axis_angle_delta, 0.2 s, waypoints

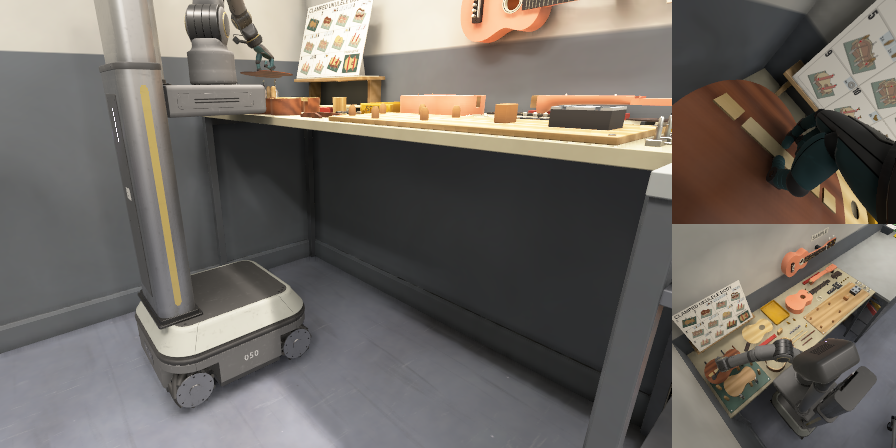R 429 360 937, -7 -1 -100, 100 0 -7, 5, tips 15 27 91, 15 53 92, 5 37 53. Base. Camera -416 -1181 877, 58 75 -32, 79 -62 -1

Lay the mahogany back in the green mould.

position: -10.0 -2.1 -0.8; rotation: 0.09 -0.98 0.20 6.2; gripper: 0.0; thumb: 0.0 0.6 -0.3; index: 0.1 -0.6 -0.2; middle: 0.0 0.0 0.0
base: 0.0 0.0 0.0
